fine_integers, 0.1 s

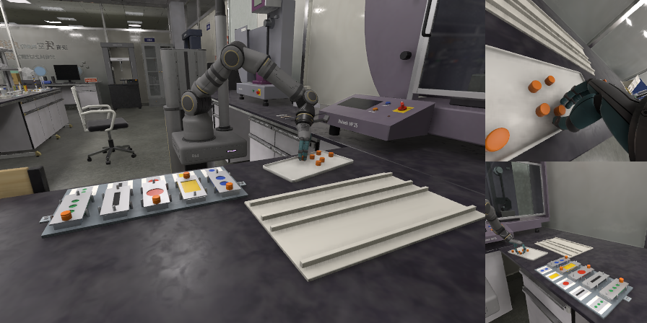R 442 292 818, 5 -4 -100, 77 -64 7, 26, tips 12 20 104, 18 58 105, 3 60 105. Base. Camera 1146 -219 1112, -87 34 -35, 37 93 -1
44173,29232,81845,27897,13037,413,2638,1247,2005,10411,1826,5845,10520,322,5961,10508,0,0,0

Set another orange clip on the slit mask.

44172,29238,81855,27901,13040,417,1618,1247,2805,10411,1726,5345,10520,322,5161,10508,5,-5,1
